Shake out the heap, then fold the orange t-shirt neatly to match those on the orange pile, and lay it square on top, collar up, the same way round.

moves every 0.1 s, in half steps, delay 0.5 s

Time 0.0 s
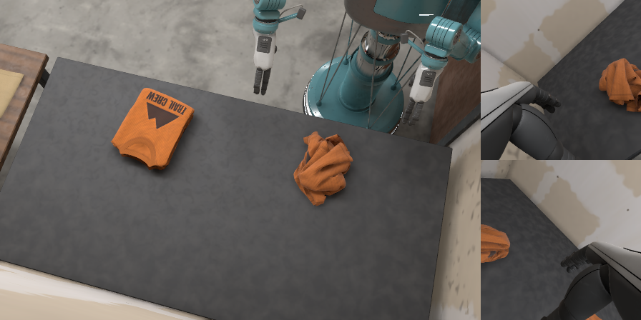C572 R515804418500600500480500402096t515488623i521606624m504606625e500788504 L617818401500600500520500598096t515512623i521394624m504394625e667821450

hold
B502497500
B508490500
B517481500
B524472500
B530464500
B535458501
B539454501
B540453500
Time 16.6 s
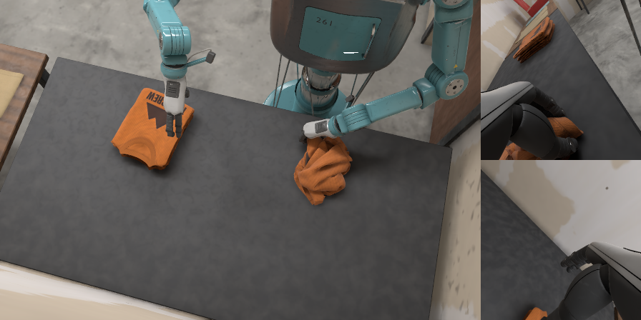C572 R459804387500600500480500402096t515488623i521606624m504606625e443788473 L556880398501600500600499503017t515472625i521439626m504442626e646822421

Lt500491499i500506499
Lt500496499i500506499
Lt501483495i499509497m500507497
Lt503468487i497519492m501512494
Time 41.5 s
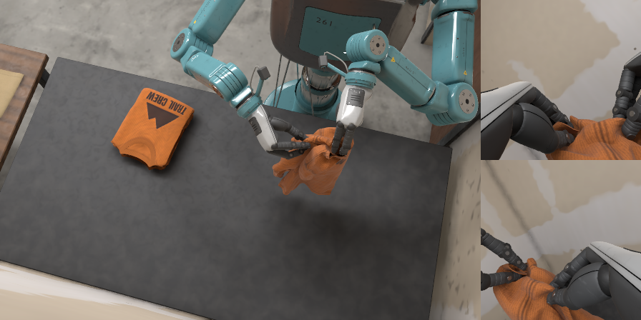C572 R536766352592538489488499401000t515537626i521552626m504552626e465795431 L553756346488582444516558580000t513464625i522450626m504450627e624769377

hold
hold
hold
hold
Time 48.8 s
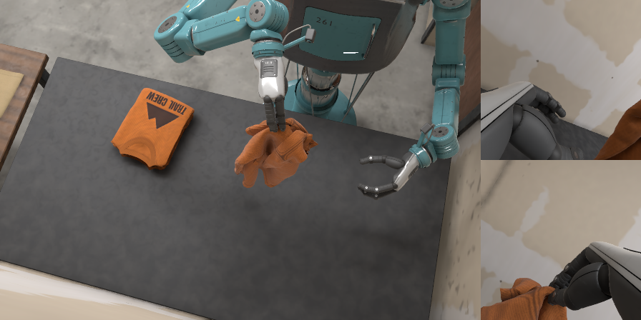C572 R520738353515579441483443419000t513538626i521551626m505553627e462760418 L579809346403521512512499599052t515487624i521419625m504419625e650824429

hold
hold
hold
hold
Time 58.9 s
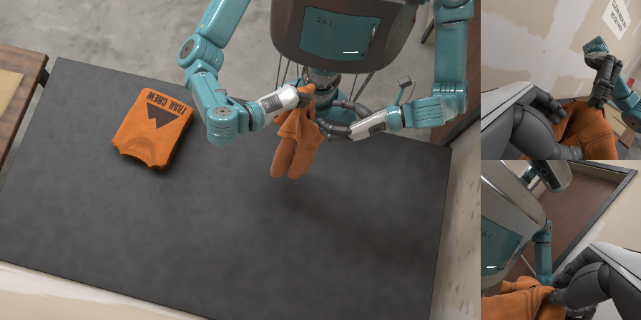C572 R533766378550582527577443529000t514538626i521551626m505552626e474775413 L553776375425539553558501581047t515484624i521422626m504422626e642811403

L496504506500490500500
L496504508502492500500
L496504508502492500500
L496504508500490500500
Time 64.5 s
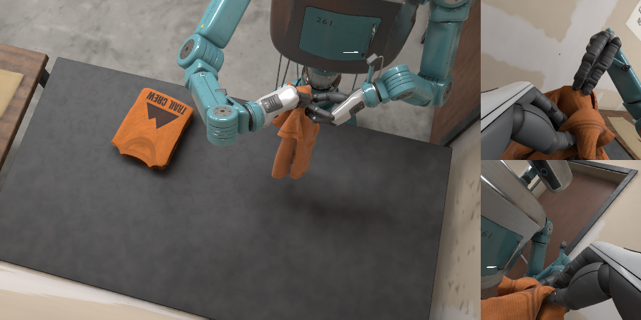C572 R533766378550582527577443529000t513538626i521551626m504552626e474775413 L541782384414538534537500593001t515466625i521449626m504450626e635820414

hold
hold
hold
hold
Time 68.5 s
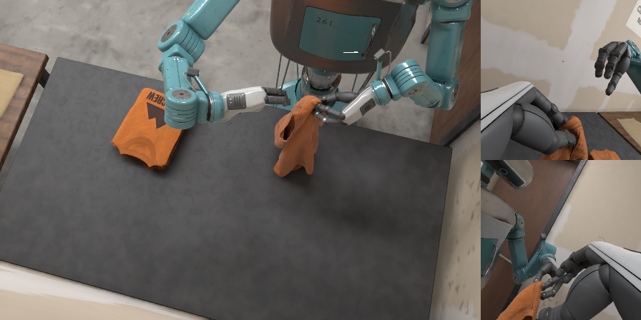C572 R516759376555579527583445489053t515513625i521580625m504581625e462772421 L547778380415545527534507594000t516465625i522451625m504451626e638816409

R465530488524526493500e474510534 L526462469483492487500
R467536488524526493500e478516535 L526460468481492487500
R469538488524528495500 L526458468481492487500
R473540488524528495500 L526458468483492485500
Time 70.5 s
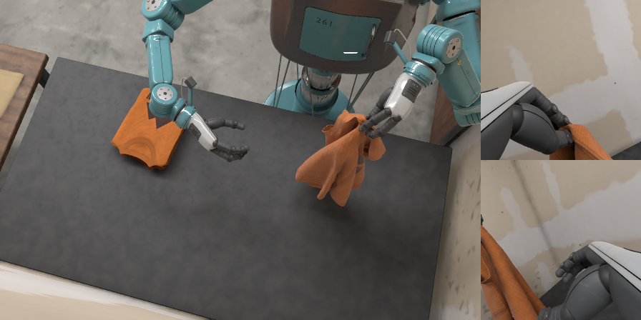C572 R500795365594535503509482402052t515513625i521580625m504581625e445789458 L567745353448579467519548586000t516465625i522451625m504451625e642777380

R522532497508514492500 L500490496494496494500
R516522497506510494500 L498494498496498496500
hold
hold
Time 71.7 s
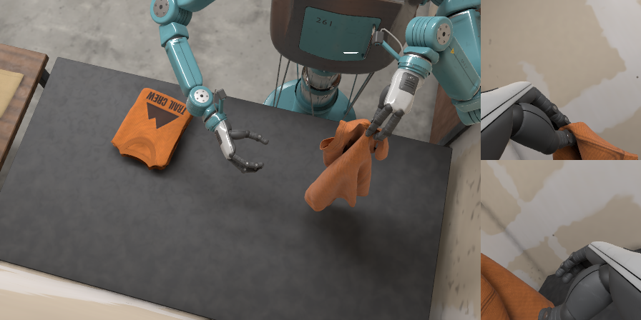C572 R512814362596520480479500402052t515513625i521580625m504581625e449797464 L569739348463579451517557580000t516465625i522451625m504451625e640767377

hold
hold
hold
hold
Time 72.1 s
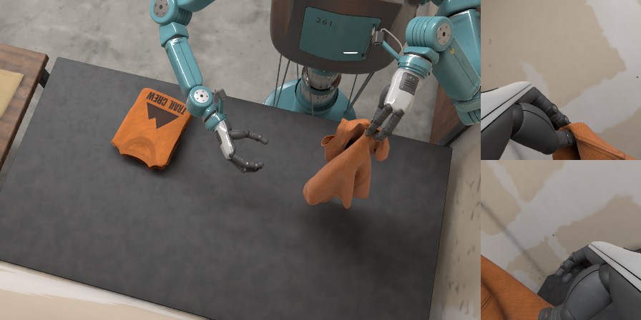C572 R512814362596520480479500402052t515513625i521580625m504581625e449797464 L569739348463579451517557580000t516465625i522451625m504451625e640767377

hold
hold
hold
hold
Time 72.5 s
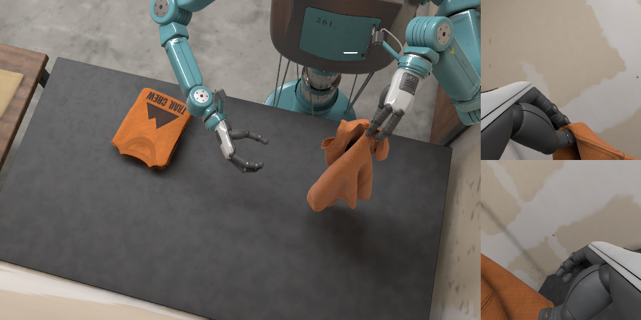C572 R512814362596520480479500402052t515513625i521580625m504581625e449797464 L569739348463579451517557580000t516465625i522451625m504451625e640767377

hold
hold
hold
hold
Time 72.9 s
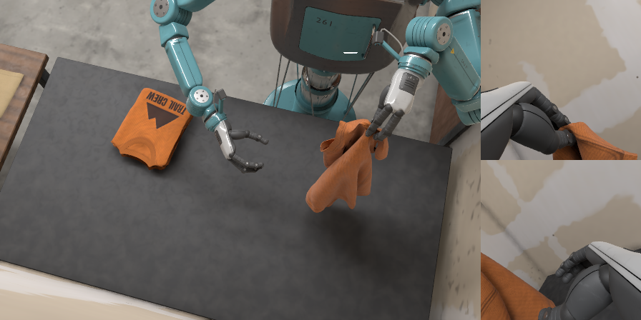C572 R512814362596520480479500402052t515513625i521580625m504581625e449797464 L569739348463579451517557580000t516465625i522451625m504451625e640767377

hold
hold
hold
hold
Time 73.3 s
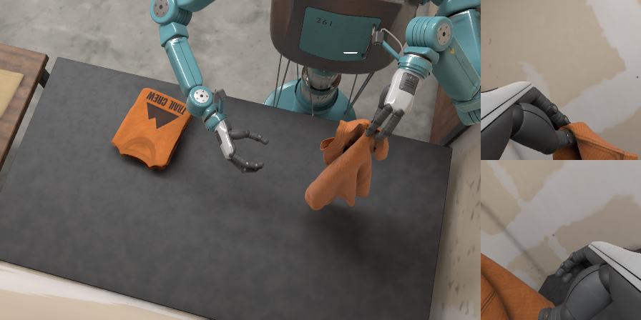C572 R512814362596520480479500402052t515513625i521580625m504581625e449797464 L569739348463579451517557580000t516465625i522451625m504451625e640767377

hold
hold
hold
hold
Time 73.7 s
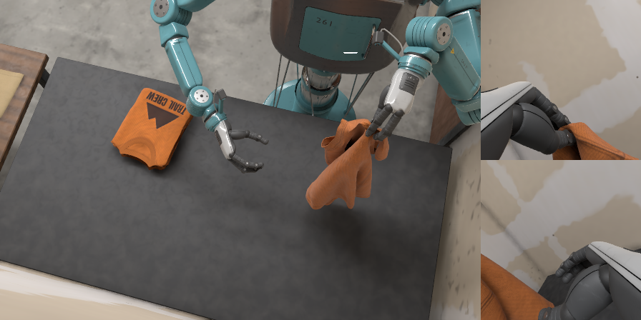C572 R512814362596520480479500402052t515513625i521580625m504581625e449797464 L569739348463579451517557580000t516465625i522451625m504451625e640767377

hold
hold
hold
hold
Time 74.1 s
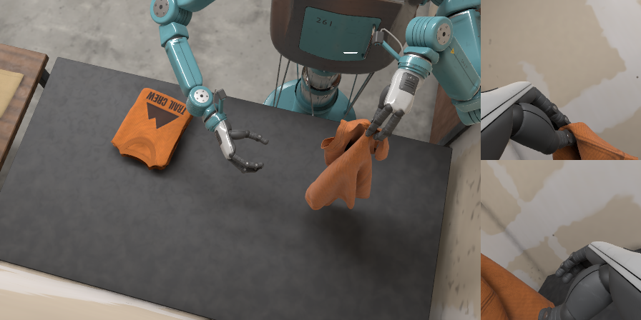C572 R512814362596520480479500402052t515513625i521580625m504581625e449797464 L569739348463579451517557580000t516465625i522451625m504451625e640767377

R510496493500496500500t500501500i500499500m500499500
R523492485500490498500t500505500i500495500m500495500
R536486476500484496500
R546482471500480494500t500505500i500495500m500495500
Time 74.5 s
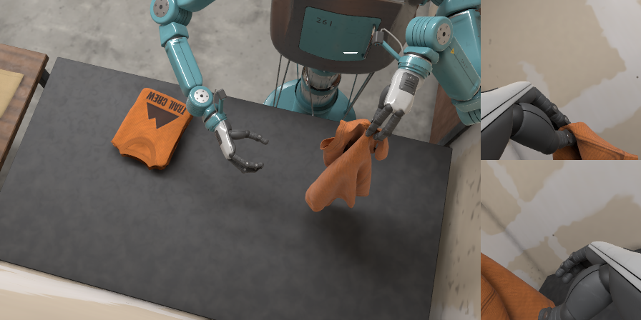C572 R512814362596520480479500402052t515513625i521580625m504581625e449797464 L569739348463579451517557580000t516465625i522451625m504451625e640767377

R550482471500480494500t500504500i500496500m500496500e525506443
R548482475498480494500m500499500e527504446
R545484479498478494500t501514497i500490498m500495499
R545486481500478494500t500502500i500498500m500499500
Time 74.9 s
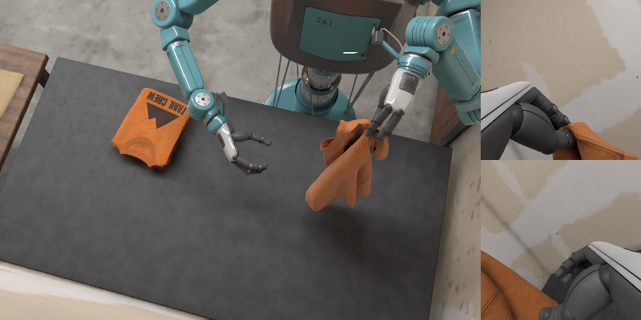C572 R516812360597519486486501401046t515516625i521577626m504577625e451799459 L569739348463579451517557580000t516465625i522451625m504451625e640767377

R545488481500480496500i500501500
R543490483500480496500
R541492486500480494500
R539494488500480494500
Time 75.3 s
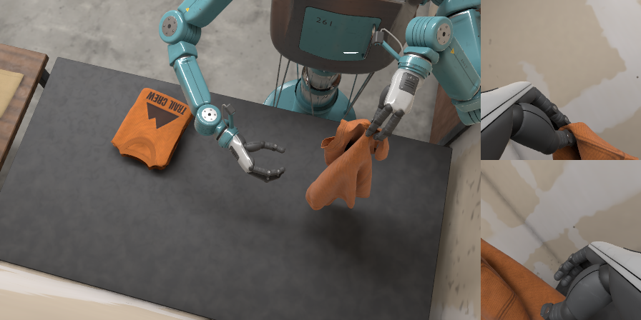C572 R526808355599515500500500400038t515520625i521573625m504574625e456800450 L569739348463579451517557580000t516465625i522451625m504451625e640767377

R539496492
R540496496
R540498502
R540498506
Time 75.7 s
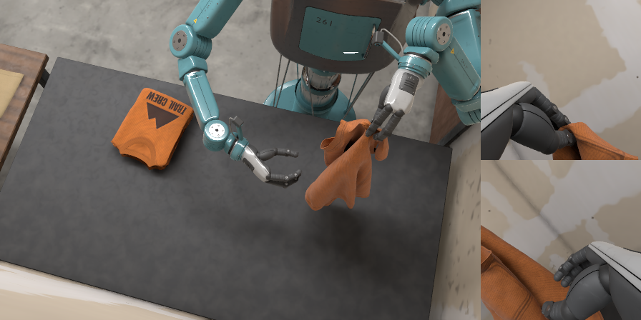C572 R535806352598511516516500401035t515522624i521572625m504573625e464801439 L569739348463579451517557580000t516465625i522451625m504451625e640767377

R535500510500500500500
R531498512
R525500512
R521500511e498498500
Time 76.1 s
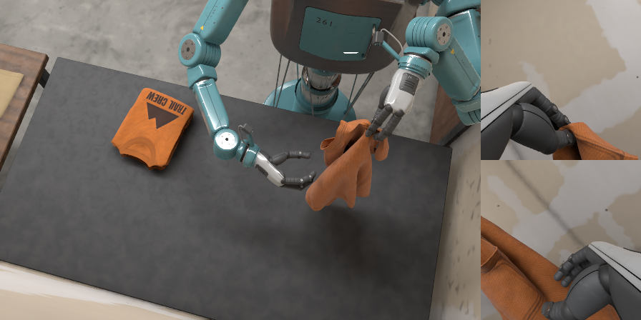C572 R544805351597509522523500403036t515522625i521572625m504573625e470801433 L569739348463579451517557580000t516465625i522451625m504451625e640767377

R517500511
R515500511
R511500511
R507500510
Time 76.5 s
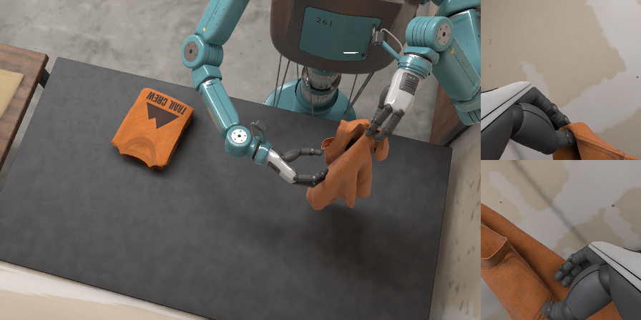C572 R551805353597509523523500403036t515522625i521572625m504573625e472803433 L569739348463579451517557580000t516465625i522451625m504451625e640767377

R504500506
R502500504
hold
hold
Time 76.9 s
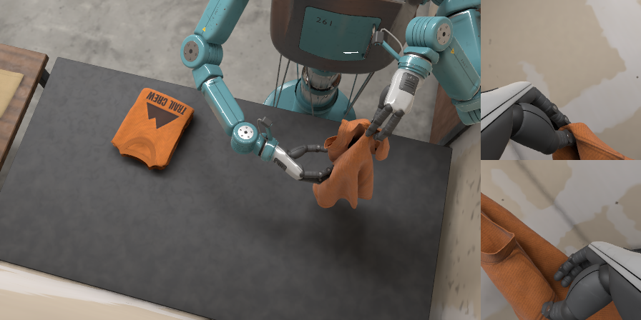C572 R555805355597509523523500403036t515522625i521572625m504573625e471803433 L569739348463579451517557580000t516465625i522451625m504451625e640767378

hold
hold
hold
hold
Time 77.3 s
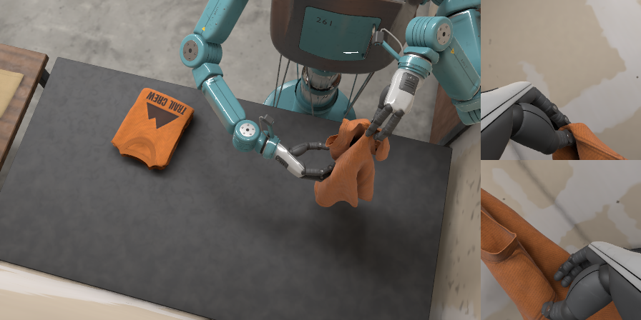C572 R555805357597509522523500403036t515522625i521572625m504573625e471803434 L569739348463579451517557580000t516465625i522451625m504451625e640767378

hold
hold
hold
hold
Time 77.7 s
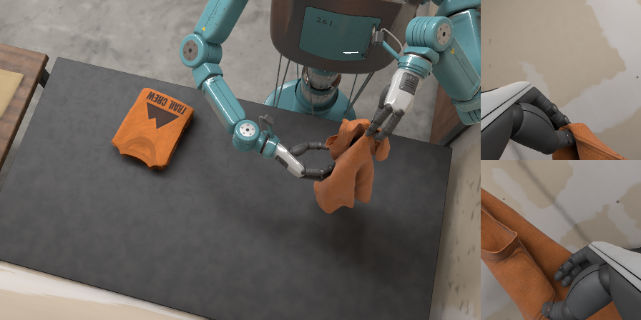C572 R555805357597509522523500403036t515522625i521572625m504573625e471803434 L569739348463579451517557580000t516465625i522451625m504451625e640767378

hold
hold
R503502510500494500500
R507502520500490500500
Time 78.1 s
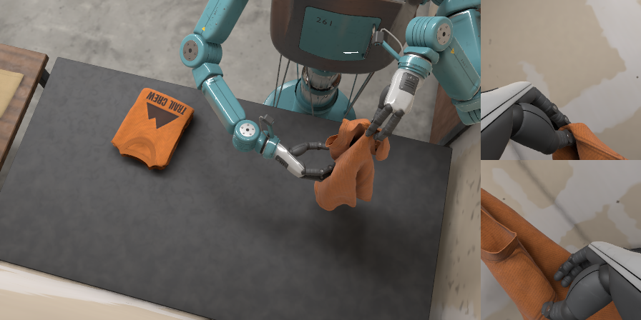C572 R555805357597509522523500403036t515522625i521572625m504573625e471803434 L569739348463579451517557580000t516465625i522451625m504451625e640767378

R507502522500490500500
R507502522500490500500
R505502518500490500500
R505502512500492500500
hold
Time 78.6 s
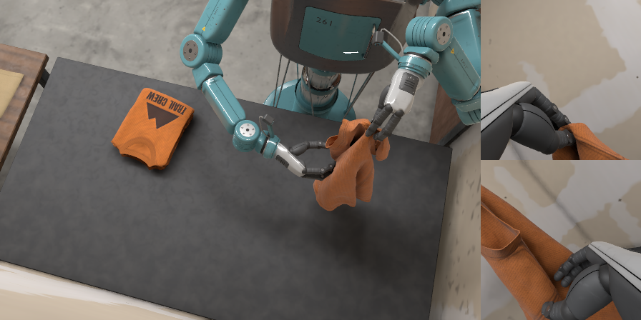C572 R556805358596509525525500403036t515522625i521572625m504573625e471803434 L569739348463579451517557580000t516465625i522451625m504451625e640767378

R500500502
hold
hold
hold
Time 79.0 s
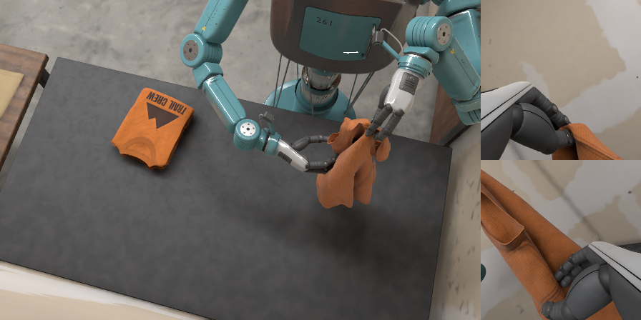C572 R557805363594509532532500405036t515522625i521572625m504573625e471804434 L569739348463579451517557580000t516465625i522451625m504451625e640767378

hold
hold
hold
hold
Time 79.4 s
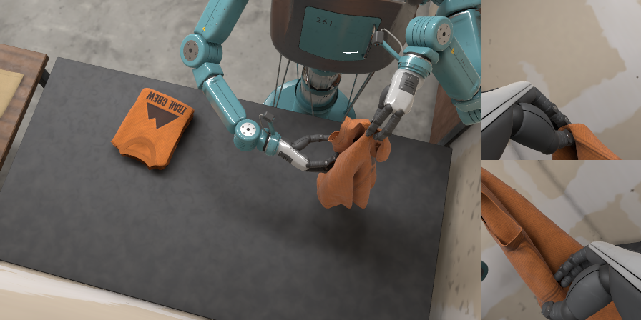C572 R557805363594509533533500406036t515522625i521572625m504573625e471804434 L569739348463579451517557580000t516465625i522451625m504451625e640767378

hold
hold
hold
hold
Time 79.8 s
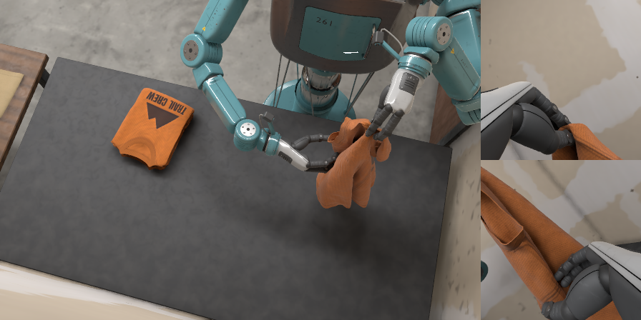C572 R557805363594509533533500406036t515522625i521572625m504573625e471804434 L569739348463579451517557580000t516465625i522451625m504451625e640767378

hold
hold
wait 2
R502480502
R502462502
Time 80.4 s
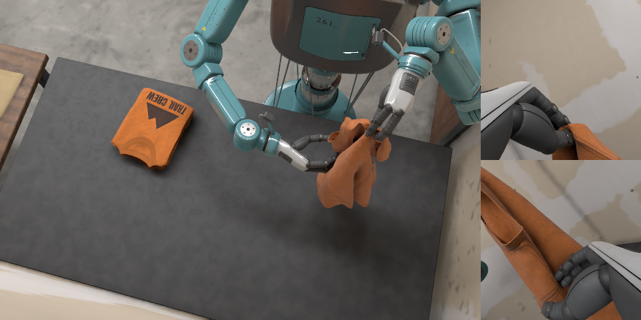C572 R557805363594509533533500406036t515522625i521572625m504573625e471804434 L569739348463579451517557580000t516465625i522451625m504451625e640767378

R502460502
R502470500
R502482500
R502490502
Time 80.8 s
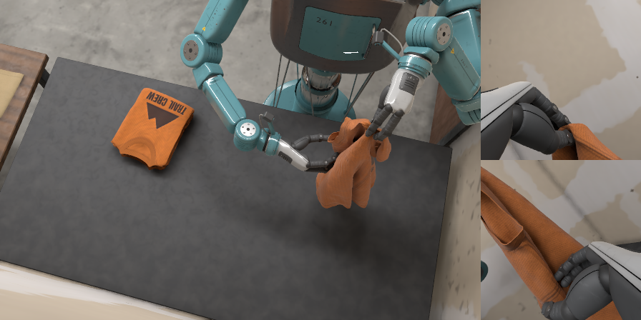C572 R557805363594509533533500406036t515522625i521572625m504573625e471804434 L569739348463579451517557580000t516465625i522451625m504451625e640767378

R502502502
R502512500
R502524500
R502530502
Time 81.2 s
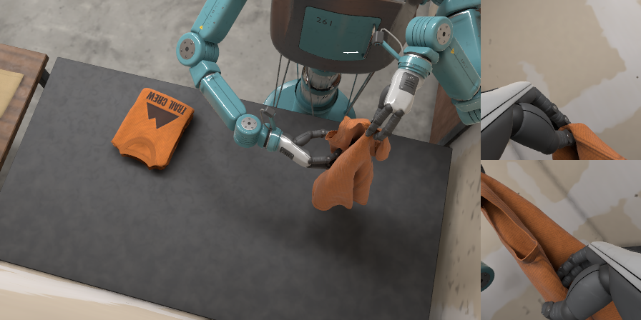C572 R558798363594509533533500406036t515522625i521572625m504573625e469801433 L569739348463579451517557580000t516465625i522451625m504451625e640767378

R502532502e506510504
R502528502
R500514500
R500504500
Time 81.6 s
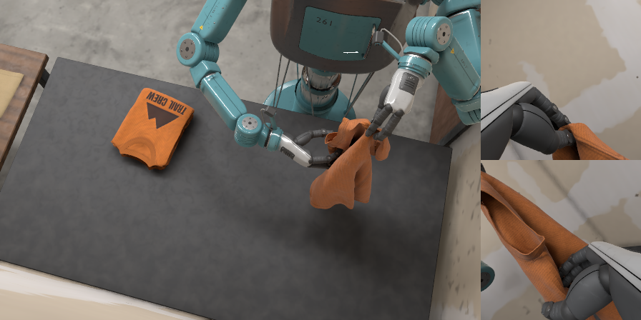C572 R558799364594509533533500406036t515522625i521572625m504573625e469801433 L569739348463579451517557580000t516465625i522451625m504451625e640767378

hold
hold
hold
hold
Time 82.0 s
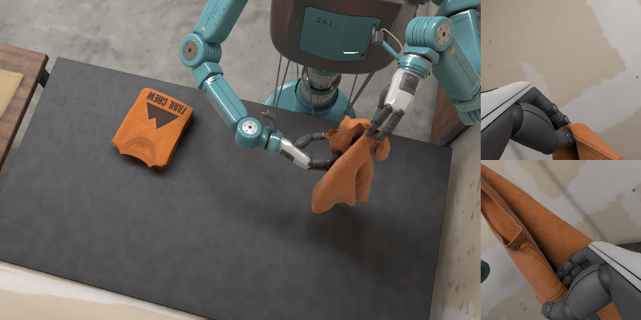C572 R559805364594509533533500406036t515522625i521572625m504573625e470803434 L569739348463579451517557580000t516465625i522451625m504451625e640767377

hold
hold
hold
hold
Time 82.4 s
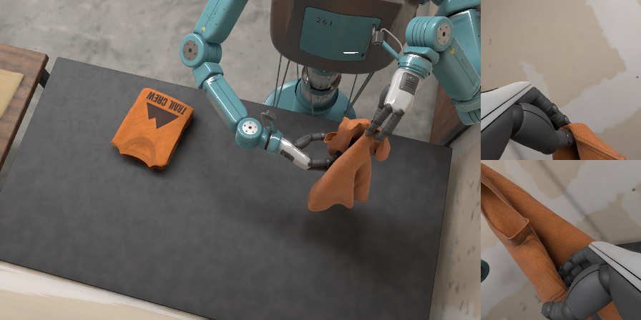C572 R558805364594509533533500406036t515522625i521572625m504573625e470803434 L569739348463579451517557580000t516465625i522451625m504451625e640767377

hold
hold
hold
hold
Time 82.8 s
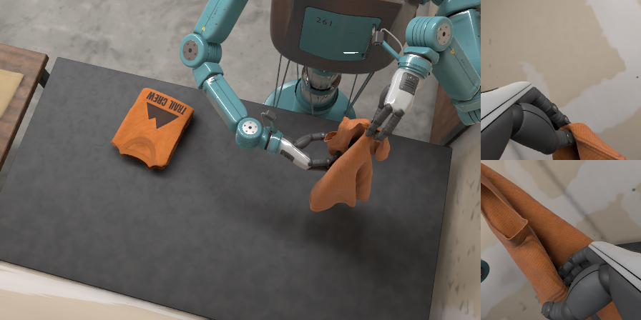C572 R558805364594509533533500406036t515522625i521572625m504573625e470803434 L569739348463579451517557580000t516465625i522451625m504451625e640767377

hold
hold
Rt500503500i500498500m500497500
Rt500505500i500496500m500495500
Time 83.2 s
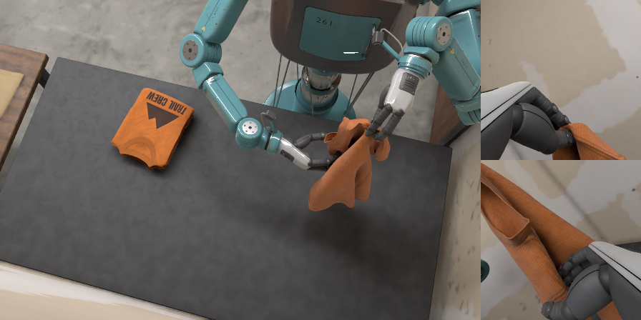C572 R558805364594509533533500406036t515522625i521572625m504573625e470803434 L569739348463579451517557580000t516465625i522451625m504451625e640767377

Rt500505500i500496500m500495500
Rt500505500i500496500m500495500
Rt500505500i500496500m500495500
Rt500505500i500496500m500495500
Rt500504500i500495500m500495500
Rt500504500i500495500m500495500
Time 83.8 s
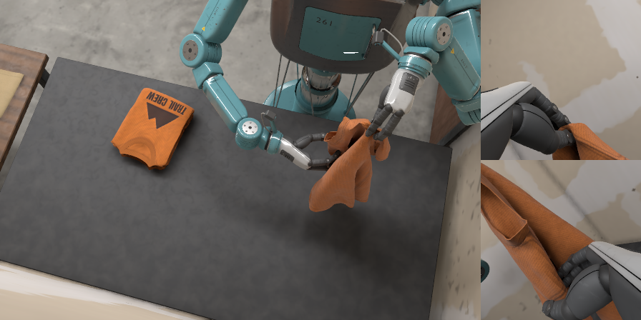C572 R558805364594509533533500406030t515525625i521570625m504569625e470803434 L569739348463579451517557580000t516465625i522451625m504451625e640767377

Rt500505500i500495500m500495500
Ri500495500m500495500
Rt499505500i500495500m500495500
Rt499505500i500495500m500495500
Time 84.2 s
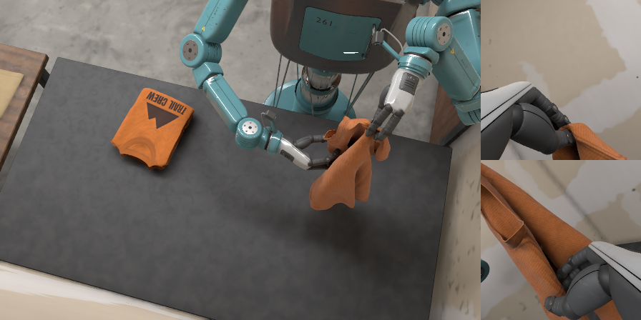C572 R558805364594509533533500406017t516531625i521564625m504563625e470803434 L569739348463579451517557580000t516465625i522451625m504451625e640767377

Rt500505500i500495500m500495500
Rt500505500i500495500m500495500
Rt500506500i500494500m500494500
Rt500508499i500493499m500494499
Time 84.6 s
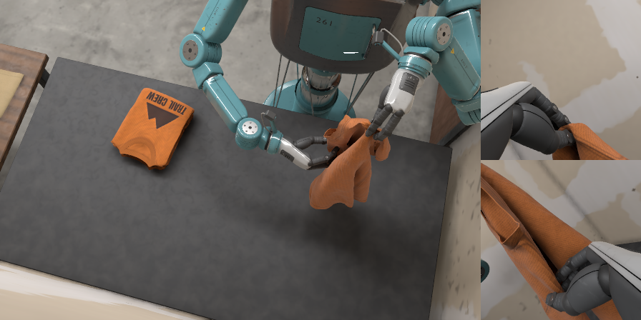C572 R558805364594509533533500406008t516535625i521559625m504557625e470803434 L569739348463579451517557580000t516465625i522451625m504451625e640767377

Rt500503499i500492498m500494499
Rt502519493i498487495m501492496
Rt504534485i497479490m501487493
Rt505545476i496472485m501484490
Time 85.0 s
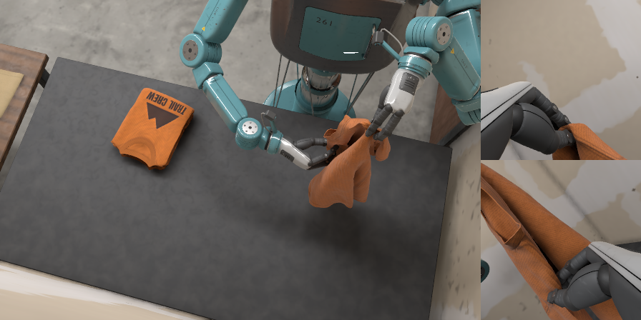C572 R558805364594509533533500406000t515539625i521554626m504553626e470803434 L569739348463579451517557580000t516465625i522451625m504451625e640767377

hold
hold
Rt505542477m501486491
hold
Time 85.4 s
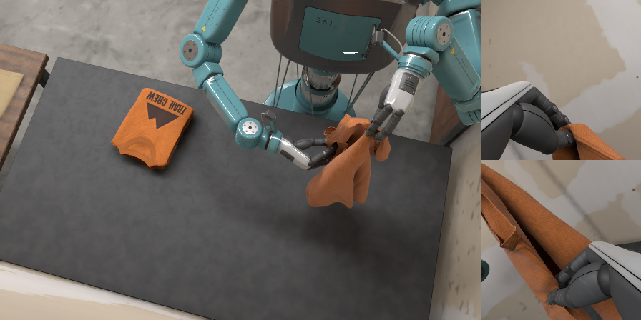C572 R558805364594509533533500406000t515538626i521552626m504550627e470803434 L569739348463579451517557580000t516465625i522451625m504451625e640767377

hold
hold
hold
hold
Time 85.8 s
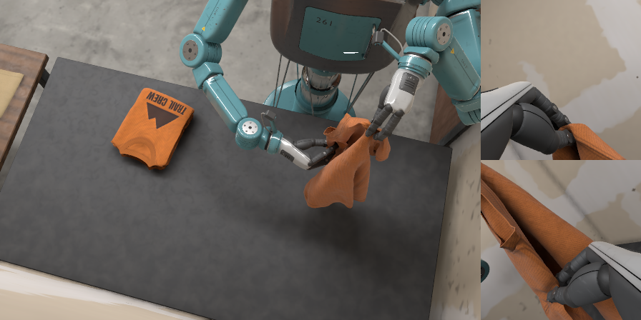C572 R558805364594509533533500406000t516540626i522553626m505549626e470803434 L569739348463579451517557580000t516465625i522451625m504451625e640767377

hold
hold
hold
hold
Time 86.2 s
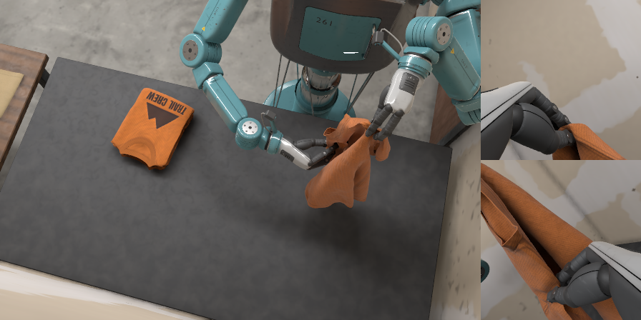C572 R558805364594509533533500406000t516540626i522553626m504549626e470803434 L569739348463579451517557580000t516465625i522451625m504451625e640767377

hold
R494496502498502502500 L502500500
R484492503496504506500
R476488505494504508500 L504500498498498500500
R468484504491506510500 L504502496
R460478506489508513500 L506502496
R453474507489510515500 L508502496500500498500
R451472507487510517500 L508502496
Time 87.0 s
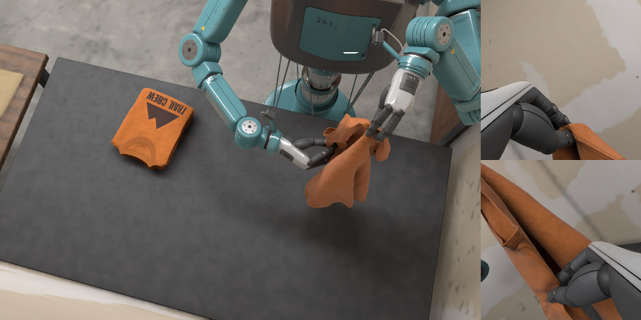C572 R558804364594510532532500405000t516540626i522553626m504549626e470803434 L569739348463579451517557580000t516465625i522451625m504451625e640767377

R454470505487510517500 L508502496498498498500
R456470503487510515500 L508502496
R458470503487510515500 L506504496498498498500
R460468504487510517500e461450520 L506504494
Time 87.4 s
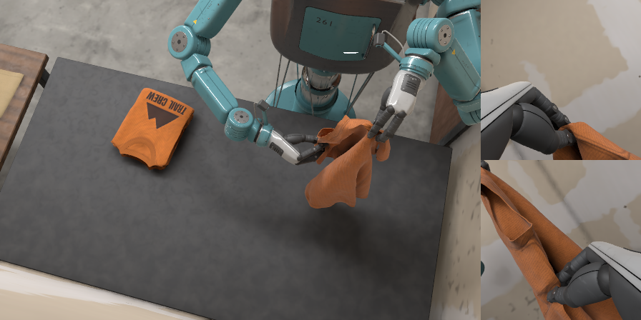C572 R550801365594520526527496404000t516540626i522553626m504549626e463799437 L570739347464579450516558580000t516465625i522451625m504451625e641768378

R462466502487512517500 L508502494
R464466502487512517500 L508502494498498498500
R466466502487512519500 L508502496
R466464498487514519500 L506502496
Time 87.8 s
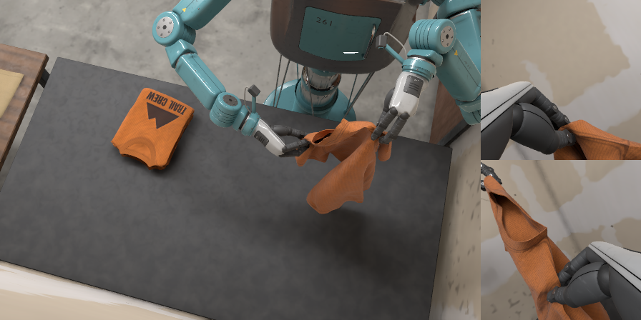C572 R540795366593534515520489403000t516540626i522553626m504549626e453791442 L572740347465579449516558580000t516465625i522451625m504451625e642768378

R466462498487514519500 L506502496498500500500
R466460496487514521500 L508504494498498498500
R468460494487516521500 L508504494498498498500
R468460494487516521500 L508504494498498498500
